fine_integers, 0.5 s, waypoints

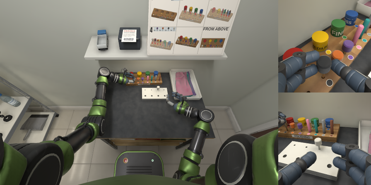R 501 -214 126, 89 32 -31, 34 -94 0, 22, tips 0 -21 146, 12 19 147, -12 19 147. L 693 50 86, 58 -61 -54, -74 -67 -5, 16, tips 0 17 145, 12 -16 147, -12 -17 147. Base. Head 0 57. Camera 103 0 787, 54 0 -84, 0 -100 0
50094,-21447,12562,-23532,-4105,-17081,2241,0,-2068,14604,1151,1867,14659,-1152,1899,14676,69304,4990,8570,22554,-10338,12672,1567,0,1656,14518,1151,-1590,14652,-1151,-1653,14721,0,0,0,-8,9998

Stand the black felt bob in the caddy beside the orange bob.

50085,-21453,12564,-23529,-4102,-17082,2277,0,-2077,14600,1151,1879,14654,-1152,1911,14671,69395,5080,8138,22554,-10337,12676,75,0,938,14292,1151,-1016,14467,-1152,-900,14495,-10,7,2,-12,9996
